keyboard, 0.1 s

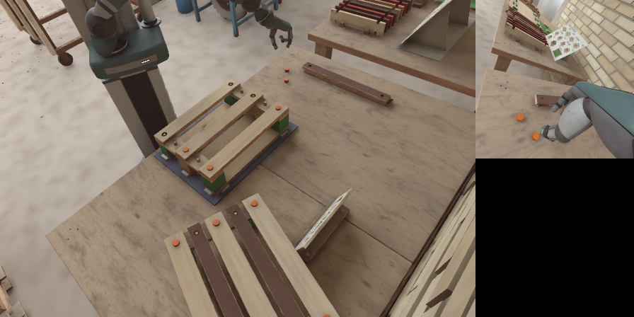R 98 731 1183, 0 100 0, 100 0 5, 20, tips 15 23 125, 15 72 125, 7 43 74. Base. Camera 1738, -9 77 63, 99 12 0

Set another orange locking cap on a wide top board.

> d4 f14 w5
